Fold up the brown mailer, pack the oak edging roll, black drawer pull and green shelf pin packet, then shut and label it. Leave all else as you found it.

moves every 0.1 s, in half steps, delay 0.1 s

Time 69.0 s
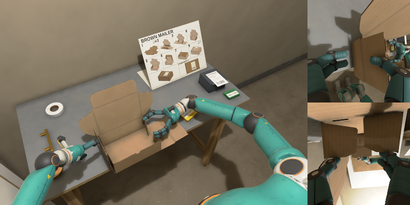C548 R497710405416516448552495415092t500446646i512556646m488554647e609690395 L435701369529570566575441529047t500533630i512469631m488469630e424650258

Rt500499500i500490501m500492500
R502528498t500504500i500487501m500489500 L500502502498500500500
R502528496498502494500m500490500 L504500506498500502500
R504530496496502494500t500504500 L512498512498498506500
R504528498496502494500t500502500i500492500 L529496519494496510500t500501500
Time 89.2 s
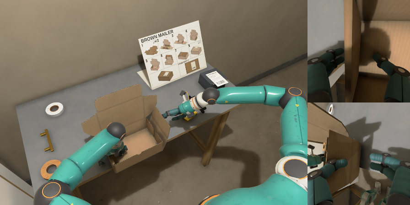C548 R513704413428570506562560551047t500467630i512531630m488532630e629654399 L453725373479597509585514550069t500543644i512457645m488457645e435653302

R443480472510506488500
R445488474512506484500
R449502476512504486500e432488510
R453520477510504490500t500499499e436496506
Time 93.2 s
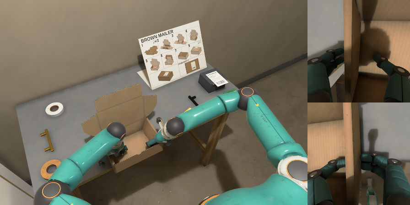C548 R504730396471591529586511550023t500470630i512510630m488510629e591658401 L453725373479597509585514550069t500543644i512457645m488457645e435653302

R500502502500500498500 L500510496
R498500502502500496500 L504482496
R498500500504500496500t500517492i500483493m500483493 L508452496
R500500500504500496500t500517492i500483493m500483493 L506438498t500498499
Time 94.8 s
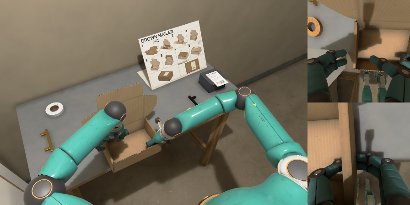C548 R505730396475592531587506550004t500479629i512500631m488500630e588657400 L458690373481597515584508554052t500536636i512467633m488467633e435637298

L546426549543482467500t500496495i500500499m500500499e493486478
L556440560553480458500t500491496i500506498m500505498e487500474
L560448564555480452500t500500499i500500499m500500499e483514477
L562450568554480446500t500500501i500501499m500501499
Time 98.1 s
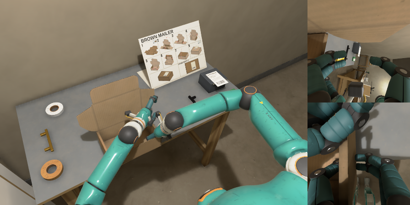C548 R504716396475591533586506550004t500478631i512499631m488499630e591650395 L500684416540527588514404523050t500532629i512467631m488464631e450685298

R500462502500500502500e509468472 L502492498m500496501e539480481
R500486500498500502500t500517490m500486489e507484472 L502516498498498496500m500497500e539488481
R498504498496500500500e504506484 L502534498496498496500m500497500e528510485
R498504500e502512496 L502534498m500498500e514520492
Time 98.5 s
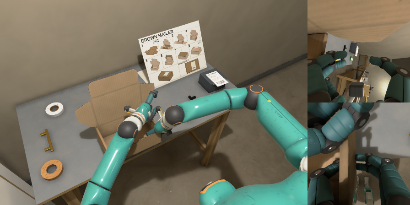C548 R505711396476592532587506550004t500478631i512499631m488499630e592646391 L500680416540527588513404523048t500532629i512468630m488465631e455680296

R498498502e502506504 Le504520496
Re502492504 L502506498m500497501
Lm500497501
R498484502 L504508498e510514496
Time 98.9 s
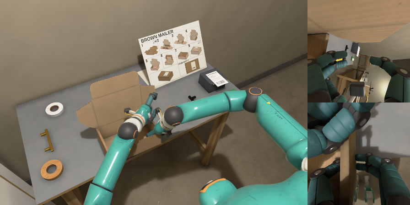C548 R505713396477593530587506550004t500478631i512499631m488499630e592649390 L500683416540528587512404525047t500532629i512468630m488468631e456682295

R496482502e506508498 L504504498e522524495
Re506518496 Lm500496500e526526495
L504512498
R498490502 Le512516496
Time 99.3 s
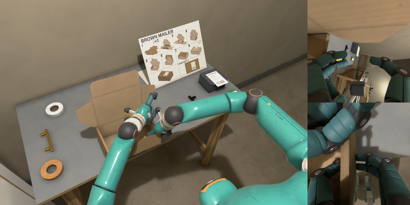C548 R505713396477592530587506549004t500478631i512499631m488499630e593651389 L500682416540528587513404525047t500532629i512468630m488469631e460685295

hold
hold
hold
R496494500 L502516498500500498500
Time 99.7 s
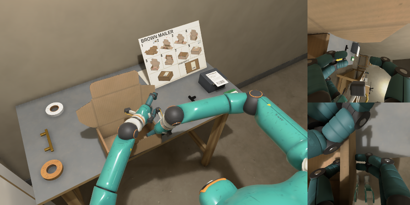C548 R505713396477592530587506549004t500478631i512499631m488499630e593651389 L500683416540528587512404525047t500532629i512468630m488469631e460685295

R498516498500500502500i500486488m500487490e500526510 L502540498498500496500e502534498
R500538498498500500500e499554522 L504562498498500496500e500566502
R500550498e497568528 L504574500m500495500e498586504
R496532504e499560526 L502554500e498580504
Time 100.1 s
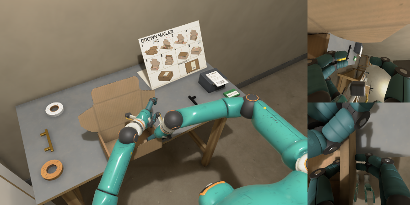C548 R506723395478594528587506549004t500478631i512499631m488499630e592662393 L500694416541530586511405528047t500532629i512468630m488469631e460696296

R496524504e499554522 L502542498e500572504
R496516500504498504500e499548520 L502536498e502566506
R496510502504498504500e499544518 L498534502504500502500e500564506
R494496502e496532516 L498522506506500502500m500493501e500552508
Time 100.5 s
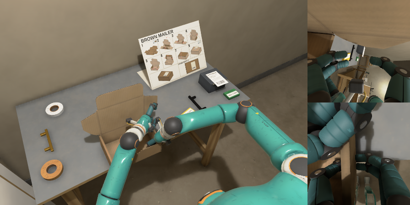C548 R505730396476592530587506549004t500478631i512499630m488499630e592675397 L501699415540530586511405528045t500532629i512470630m488471630e459710298

R496488502502500502500 L498514506508500502500i500499501m500492501e502528500
R496488502 L498512506i500498501m500491501e504512494
Le506506490
Lm500490501
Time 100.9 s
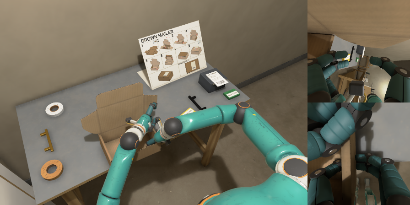C548 R505729396476592531587506549004t500478631i512499630m488499630e591676398 L500698416540529587512404527046t500532629i512468631m488471630e459712299

hold
L492510496504502500500t500497500i500501500m500498501
L474494489504504500500t500495499i500502499m500502500
R502494502 L457474479504504498500t500493498i500504499m500505499
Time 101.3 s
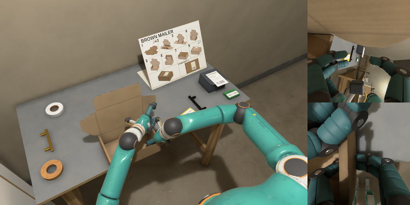C548 R504728396476592531587506549004t500478631i512499630m488499630e591676398 L498698415541529587512404526043t500530629i512469631m488470630e457711298

R506500506 L445454470500502494500t500493498i500505498m500506498
R510504516 L441438472488500486500t500502501i500502500m500500501
R517506531500498500500 L440424486473496475500i500500501m500498501
R521512545 L442414500463492465500
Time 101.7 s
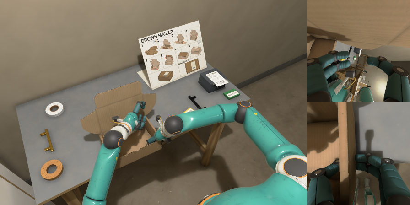C548 R506728400476592531586506550004t500478631i512499630m488499630e594675398 L485684409543532584501406535038t500528629i512472630m488473630e448703297

R526510551498498500500 L442410508455490461500
R526506549498496502500t500518489i500487490m500488491 L444408510453488461500
R526502549 L444406510453484463500
R528502549500498500500 L449416518455484469500
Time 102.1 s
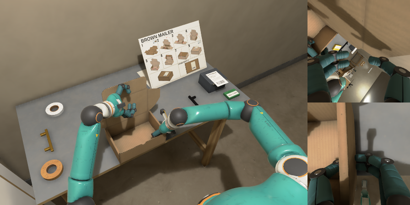C548 R512729411474592530585507552004t500478631i512499630m488499630e602674399 L473664411547546575471428563041t500530630i512471631m488472630e444682307

R526502551 L455430531463486475500
R521502545 L465454549476490485500
R519500535500498500500 L476478567490494494500
R513500524 L484494571
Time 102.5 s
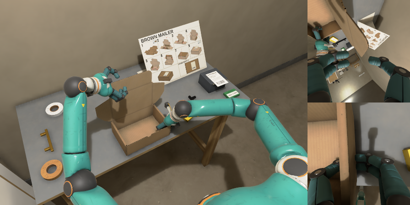C548 R516729421474592530584506553004t500478631i512499630m488499630e607673400 L465653421550553569457446573041t500530630i512471631m488472630e449662319

R506502512 L490500558
L491502538
L494502516
hold
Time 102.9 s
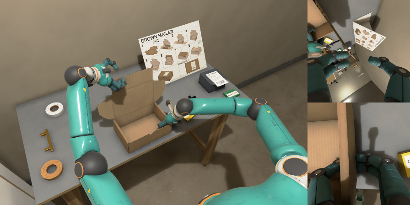C548 R517729423474592530584506553004t500478631i512499630m488499630e607673400 L463653429549553569457446572041t500530630i512471631m488472630e455654325

L500502502
hold
R500502500 L502510498498498500500t500493500i500505500m500505500
R500504500 L504526494i500502500
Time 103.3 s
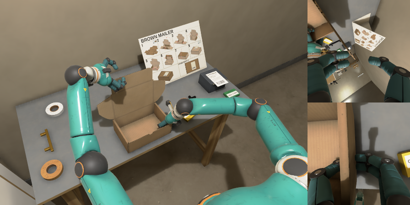C548 R517730422474592530584506553004t500478631i512499630m488499630e607673400 L464654429549554569457446572039t500528630i512472631m488473630e455655325

R500506500 L504538492498496500500i500499500m500505500
R500506500 L504542490498494500500i500498500m500505500
R500506500i500488492 L506532490m500505500
L504518494t500499500m500505500
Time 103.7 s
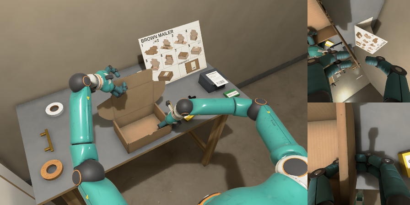C548 R517730422474592530584506553004t500478631i512499630m488499630e607673400 L465662427546555570455447572030t500523630i512472631m488479630e452664321

L500506500500500500500t500498500m500505500
L500502500t500497500m500505500
Lm500505500
L500500500t500497500m500505500
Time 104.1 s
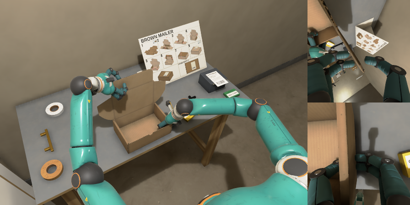C548 R517730422474592530584506553004t500478631i512499630m488499630e607673400 L465662427546555570455447572026t500521630i512472631m488484630e451665321

L500500500502500500500m500505500
Lt500497500m500505500
Lm500505500
L500500500t500497500m500505500
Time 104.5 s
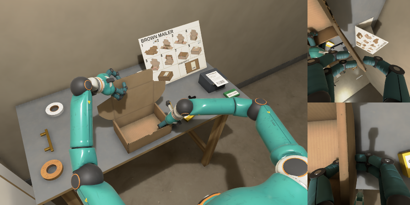C548 R517730422474592530584506553004t500478631i512499630m488499630e607673400 L465662426546554570455446571019t500517630i512472631m488490631e451665321

L500500500502500502500t500497500m500505500
L502500498t500497500m500505500
L504504492508500506500t500497500e494528488
L510508484518500511500t500497500
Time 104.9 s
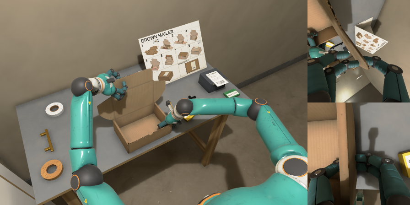C548 R517730422474592530584506553004t500478631i512499630m488499630e607673400 L465662426545553572456443569014t500515630i512472631m488495631e450668319

L515516476529500517500t500499498i500503499m500503498
L519524471535500523500t500492494i500509497m500507495
L521534473539502525500t500486490i500513495m500511493
L519542479539502523500t500484489i500512495
